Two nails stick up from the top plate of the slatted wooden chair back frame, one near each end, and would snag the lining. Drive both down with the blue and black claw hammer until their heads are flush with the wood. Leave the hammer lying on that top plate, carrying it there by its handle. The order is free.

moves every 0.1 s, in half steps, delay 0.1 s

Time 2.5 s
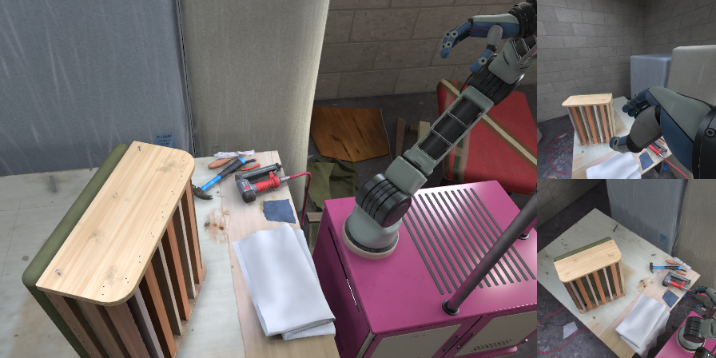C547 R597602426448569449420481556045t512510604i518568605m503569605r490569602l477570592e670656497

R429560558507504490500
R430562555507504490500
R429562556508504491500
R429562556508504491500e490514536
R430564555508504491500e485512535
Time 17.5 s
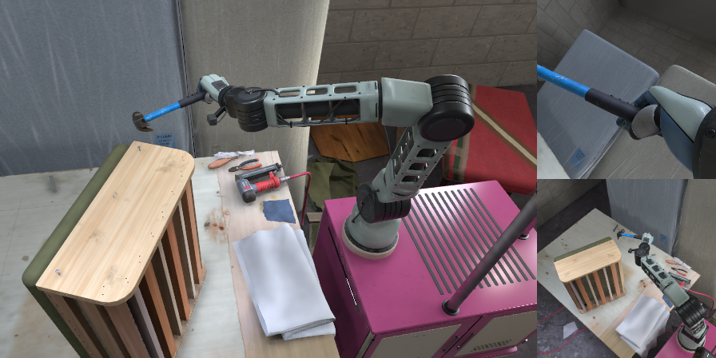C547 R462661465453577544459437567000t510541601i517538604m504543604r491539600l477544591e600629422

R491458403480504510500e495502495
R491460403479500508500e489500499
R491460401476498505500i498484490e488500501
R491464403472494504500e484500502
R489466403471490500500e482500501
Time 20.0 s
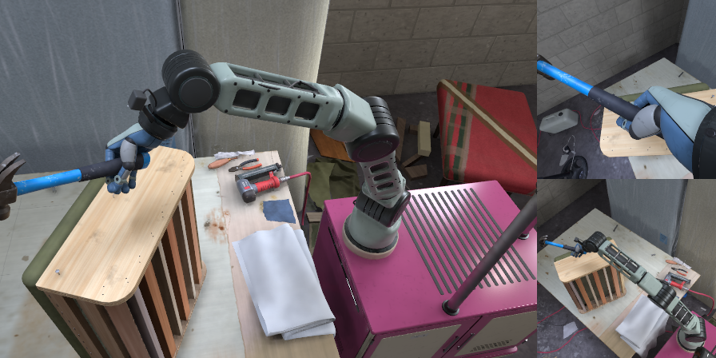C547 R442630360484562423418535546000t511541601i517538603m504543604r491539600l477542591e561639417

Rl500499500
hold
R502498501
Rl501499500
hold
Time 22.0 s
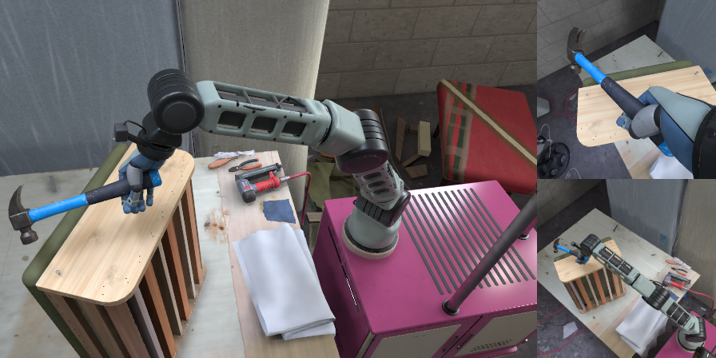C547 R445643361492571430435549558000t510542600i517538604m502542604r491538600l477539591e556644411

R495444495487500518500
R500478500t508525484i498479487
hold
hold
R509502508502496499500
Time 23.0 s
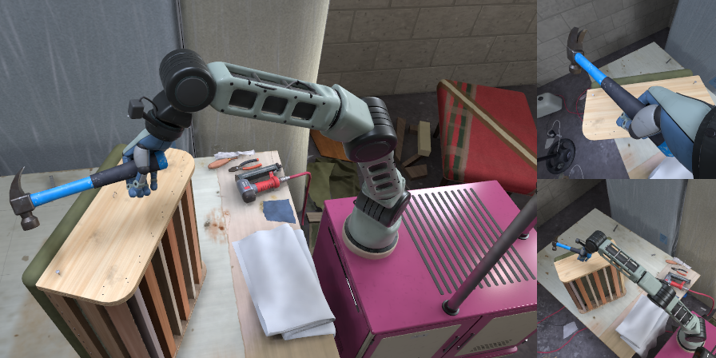C547 R449639365498571430427547550000t510542601i517538604m502542604r491538600l477539591e560640416

R527524536523476500500
R522524533523476502500
R518520532522476504500
R513518530523476506500
R510516526524476510500
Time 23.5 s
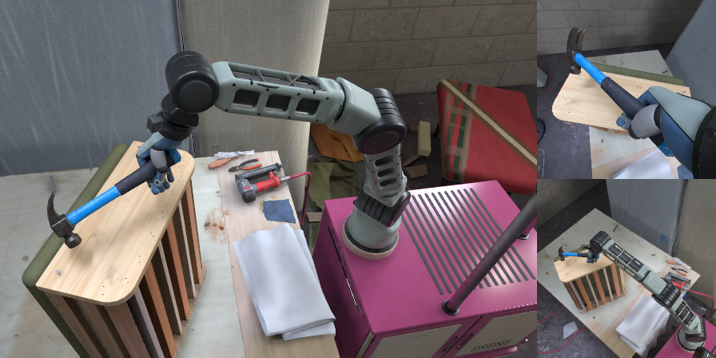C547 R455647376514586451416537540000t510542601i517538604m502542604r491538600l477539591e565637420

R507514525522476510500
R505512526520476513500
R500512523519478515500
R498508521519478515500
R494506523517476516500
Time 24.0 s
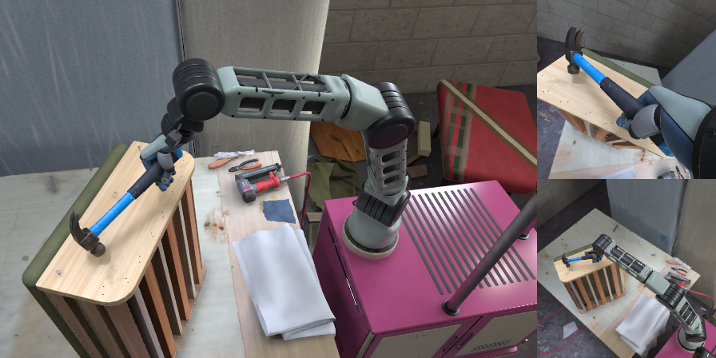C547 R455652383513595473405520525000t510542601i517538604m502542604r491538600l477539591e570634423

R491504519516476518500
R488502518514478519500
R486500516512478520500
R482498518512476521500
R478498517511476524500
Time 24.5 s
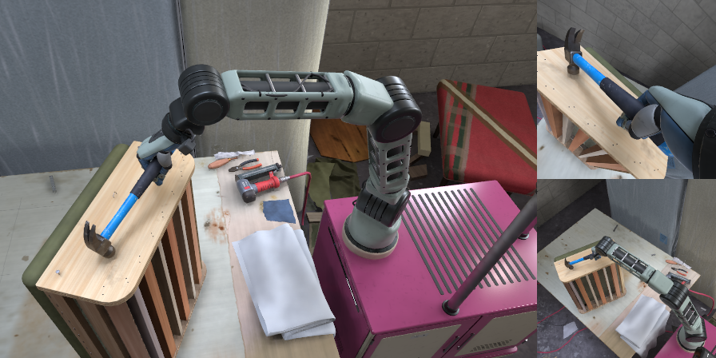C547 R452654388503599489400504507000t510542601i517538604m502542604r491538600l477539591e572633426

R475496515507476525500
R477496513507478523500
R475496513507478523500
R474496512505478526500
R478494510505478526500t508525485i498479486
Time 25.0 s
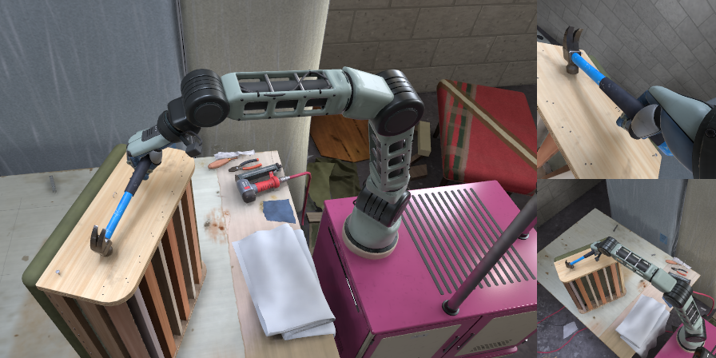C547 R442655392482598498403482481000t510542600i517538604m502542604r491538600l477539591e575631431

R485496506506482527500
R492498502507488531500i498479487
R497498503507492533500
R497498503507492531500
R496498501507490531500
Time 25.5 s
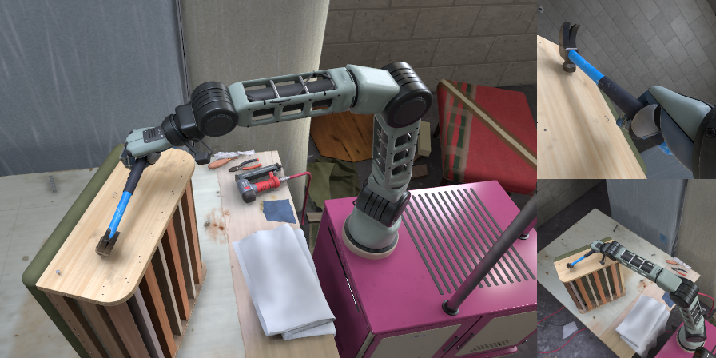C547 R438655393455589503415458467000t510541601i517537603m502541604r491538600l477539591e580629435

R496500501506492529500
R500500500503494518500
hold
Ri498479486
hold
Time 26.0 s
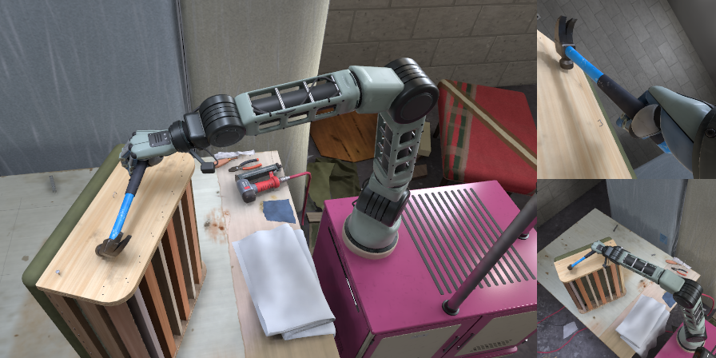C547 R437655393443582503424448461000t510542601i517537603m502541604r491538600l477539591e583628437

R504500501501502496500t506519490i498484491m502494497
R508508500496504487500t502507497i499495497m501498499
R510514497492508477500t500499500i500501500m500501500l500501500
R512518497492510471500t500498500i500502500m499502500r500502500l500502500
R513520496492508471500t501497500i501503500m499503499r500504500l499504500e487506483
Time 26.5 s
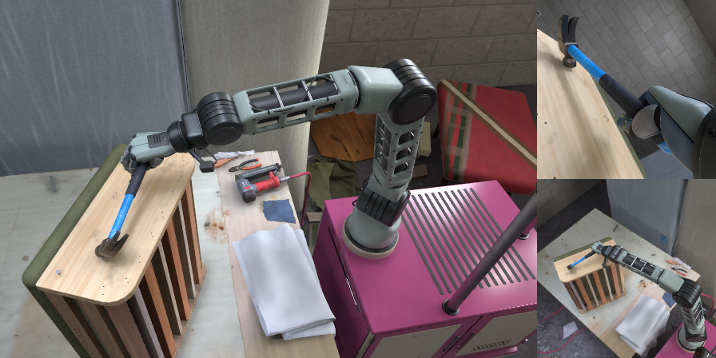C547 R439658393453588502416456467000t509540601i517539604m502543604r491538600l477539591e582628436

R512520499492508471500t501496500i500503499m499504499r500504500l500505500
R512518499492508471500t501496501r500504501l500504500
R511518501492510471500t502496501i500502500
R512516499493510475500t503490503i501510502m500505501r500505500l500508500
R508508500496506485500t505487503i501512502m501505501r500505500l500509500
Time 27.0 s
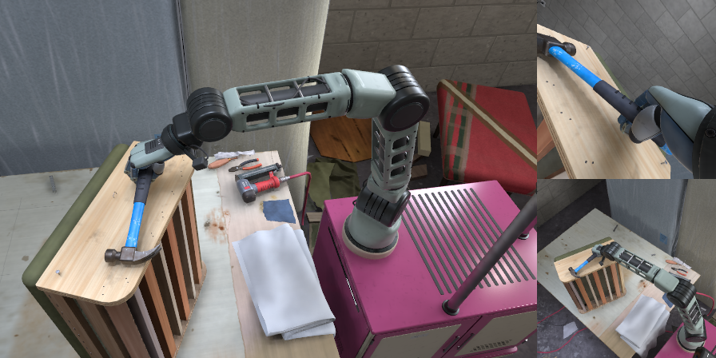C547 R442664393478598498405478478000t509535601i517543603m501548603r491543600l477545591e577630432

Rt504486503i501513501m502505501r499509502
Rt503489502i500509501l500506500
Rt502488501i500508500m502505501r500507501l500508500
Rt502483499i500509500m501511500r500516500l500511501
Rt501485498i500506500m501511500r500514500l500510500
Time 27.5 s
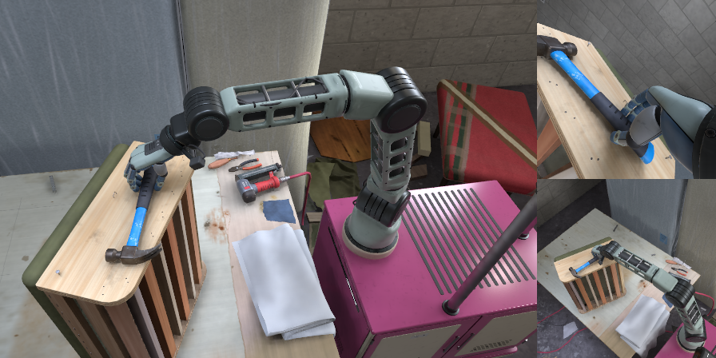C547 R443665393483598497404482479030t515515605i518560605m503556605r490554602l477558591e576631431

Rt498498499r500509500l500507500
Rt497506500m500503500
Rt498508501
Rt499505500
Rt500503500
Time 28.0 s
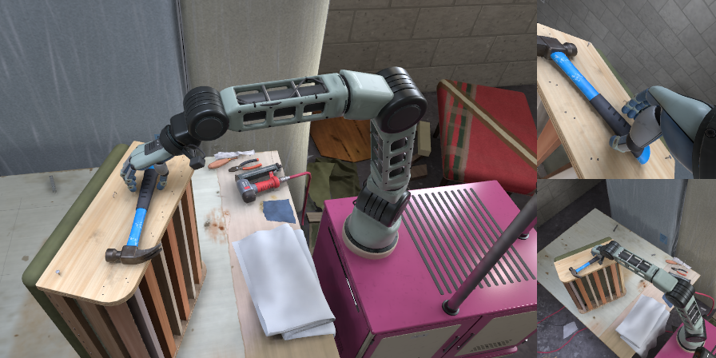C547 R443665393483598497404482479040t513513604i518565605m503565605r490565602l476567592e576631431

hold
R502498499499502498500
R500500492500510492500
R496502485499520484500
R493502481498526480500
R493502483499524482500
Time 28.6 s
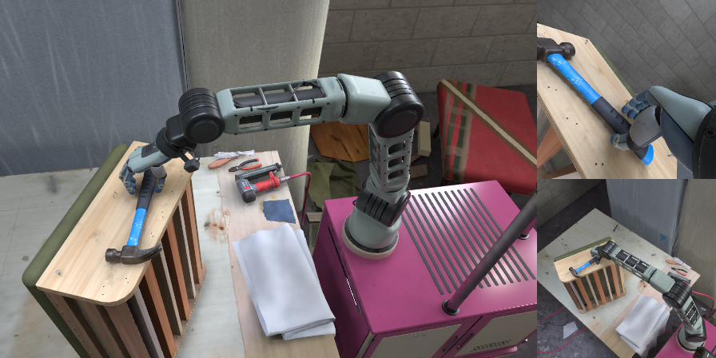C547 R442666391489599498401489487038t513514604i518565605m503565605r490565602l476567592e573632427

R499500490501514487500
R501498498
hold
hold
hold
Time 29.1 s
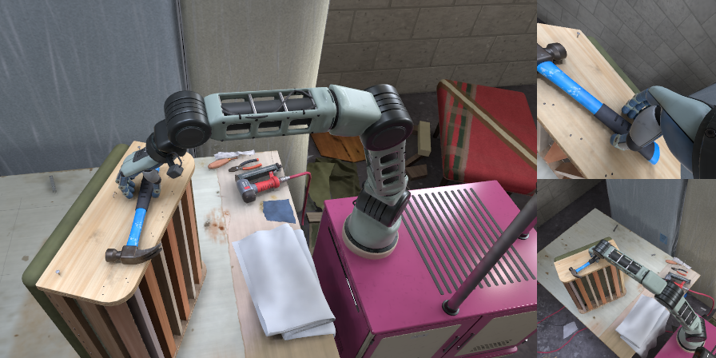C547 R441666388498600498400498499038t513514604i518565605m503565605r490565602l476567592e568635421

R502502501
R502506501
R502508501
R502498501
hold
hold
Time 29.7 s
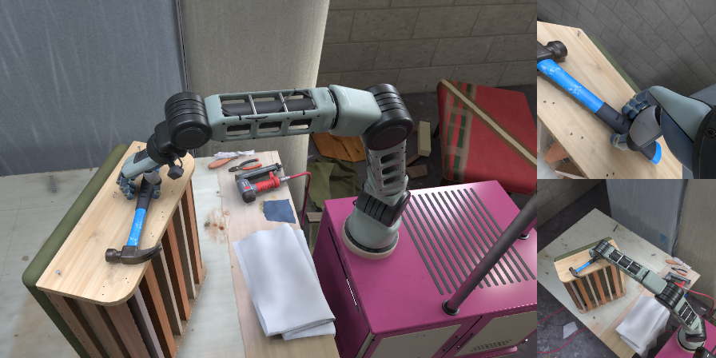C547 R441667389499600498400499499038t513514604i518565605m503565605r490565602l476567592e568635422

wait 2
Rt499500500
Rt499501500i500499500m500499500r500499500l500498500
R502498499501502502500t499504500i500495500m500496500r500495500l500495500
hold
R502500499500500500500t500505500i500495500m500496500r500495500l501495500
R502500501t500499500i500495500m500496500r500495500l501495500
Ri500495500m500496500l500495500
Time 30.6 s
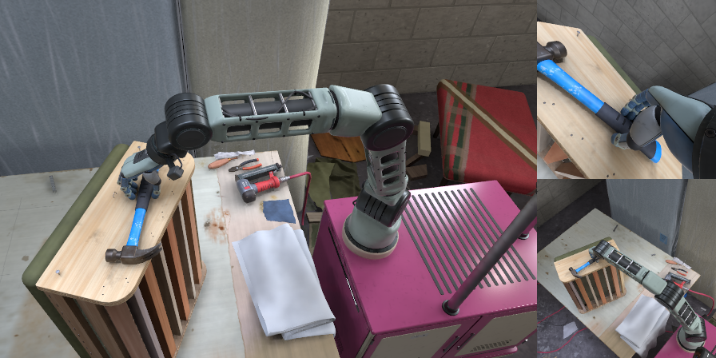C547 R441667389498600498400498499031t512516604i518558605m503560605r490559602l477560592e568635421

Ri500495500m500496500r500496500l500495500
Ri500495500m500496500r500496500l500495500
Ri500495500m500496500r500496500l500495500
Ri500495500m500496500r500496500l500495500
Rm500496500r499500500l500495500
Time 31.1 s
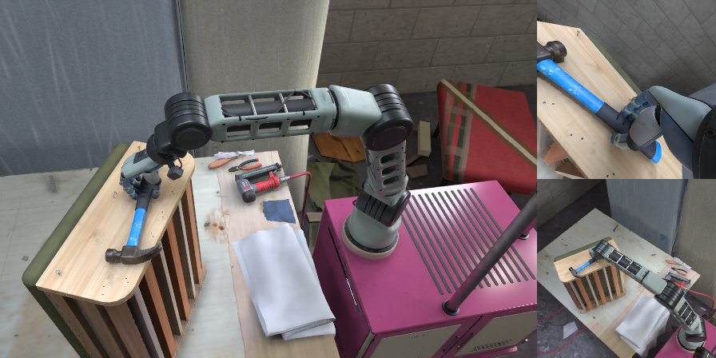C547 R441667389498600498400498499025t513515604i518552606m503554605r490554602l477553592e568635421

Ri500500499m500496500l500495500
Rm500496500l500494500
Ri500501500m500495500r500501500l501500500
Rt501514498i499494499m500498499r501499500l501499499
Rt503530492i499486495m500496497r501497499
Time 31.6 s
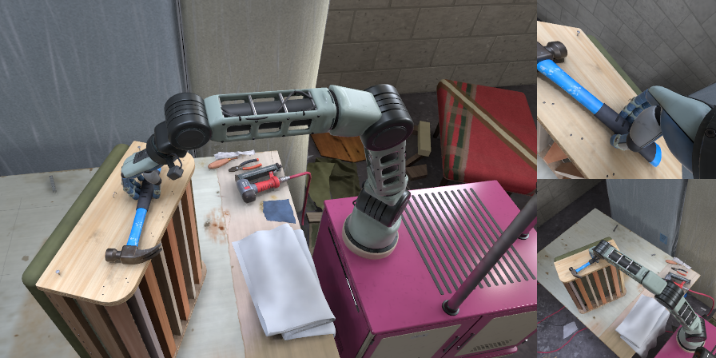C547 R441667389498600498400498499025t512513604i518552605m503550606r489555602l477548592e568635421

Rt505542483i499480491m501492495r501495499l500498499
Rt504541482i499480490m501490495r500495499
Rt504540482i499479490m501489495
Ri500478490m500489495r500496499
Rt503538483r500495499
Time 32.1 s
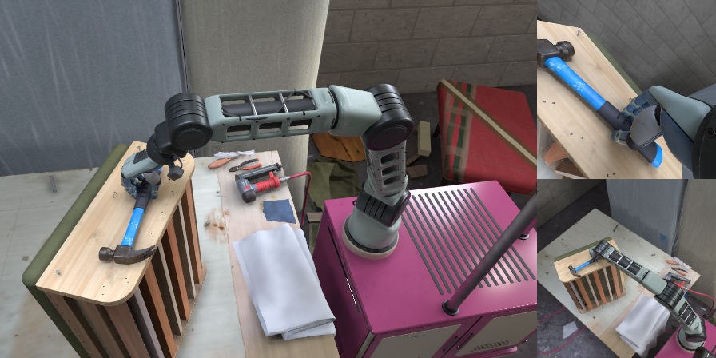C547 R441667389498600499400498499018t514519604i519549605m504550605r490552602l477548591e568635421

hold
hold
hold
R502500499r501494498
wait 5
Rt500521494i498488496m500494498r500497499l500499500
Rt500501500i500499500m500499500r500499500l500500501
Rt500499500i500502500m500501500r500502500l500502500
Rt500498500i501503500m500503500r500503500
Rt500498500i501504500m500504500r500504500l500504500
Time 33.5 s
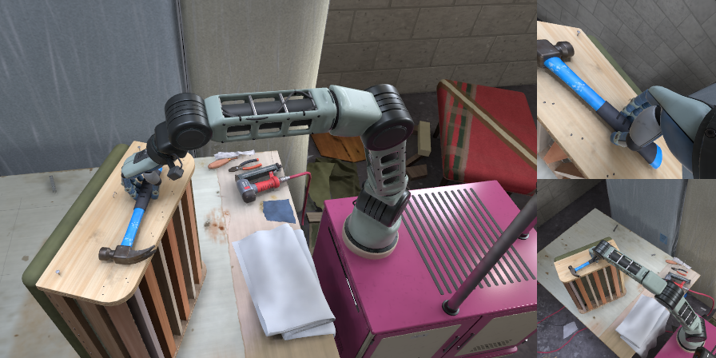C547 R441667389498600498400498499022t514516604i519551606m503551605r490552602l477549592e568635421

Rt500495500i500511500m500510500r500509500l499509500
Rt499496500i500512499r500508500l500509500
Ri499511499l500509500
Rt498497501i499504500l500507500
Rt498498501i499499500l500504500
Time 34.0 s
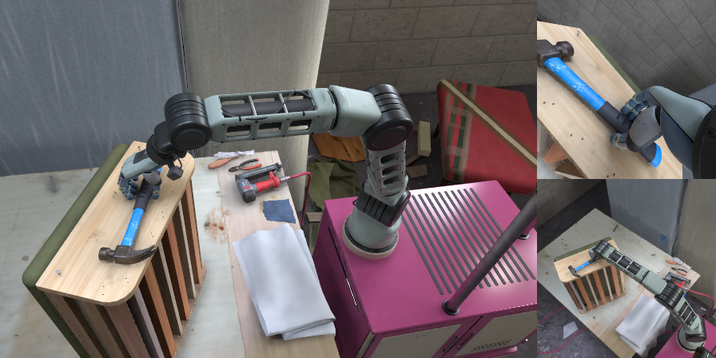C547 R441667388498600498400498499035t514515604i519564605m503561605r490561602l477561592e568635421

R503500503500504500500t499503500i499500500
R505502505500508500500t499510499i499497500m500498500
R505502505501508502500t500516497i500495499m500496499
R503504503501506502500t500517497i500493499
Rt499497500i500500501m500502500
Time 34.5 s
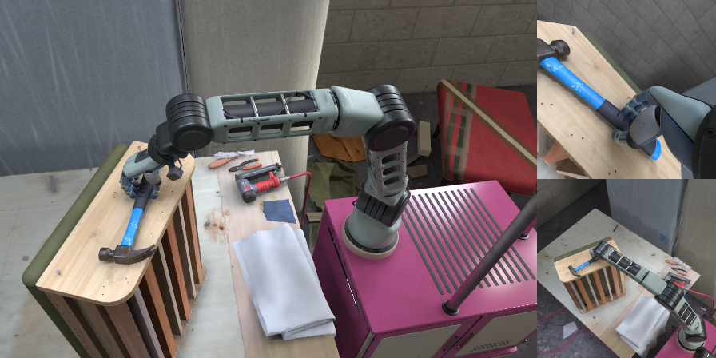C547 R442667389498600498400498504024t514523603i517560604m503559605r490562602l477563592e569635421

Rt499493501i500502501
Rt498491502i500503501m500502501
Rt498491502m500502501
hold
R502506499t499495501i500494500m500495500r500495500l500495500
Rt499497501
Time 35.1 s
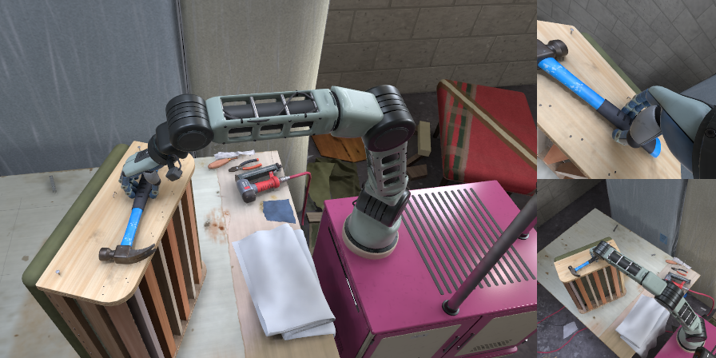C547 R442667389498600498400498505028t513521604i518562606m503562606r490562602l477563592e568635421

Ri500493500m500494500r500497500l500495500
Ri500493500m500494500r500501500l500495500
Rt500507499i500495499m500498499r500498499l500494500
R504508501t501522492i500488495m500494497r500496499
Rt503535484i499481492m500491496r500495499l500498500
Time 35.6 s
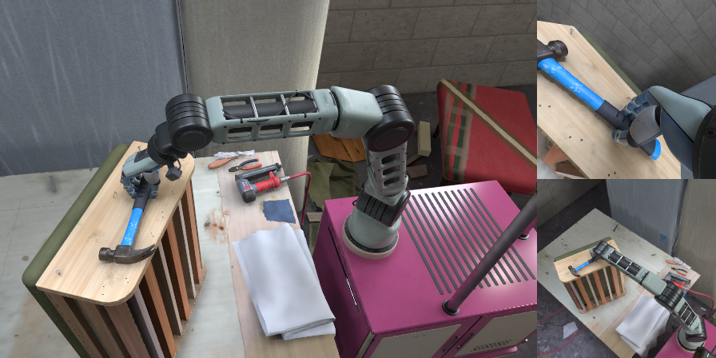C547 R442667389498600498400498505022t513521604i518555606m503557606r489559602l477555592e569635421

Rt504537481i499480491m501490496r500495499l501497499
Rt504537482i499479492m501490497r501495499
Rm501489496
Rr501495499l500498500
Rt503536481m500490496
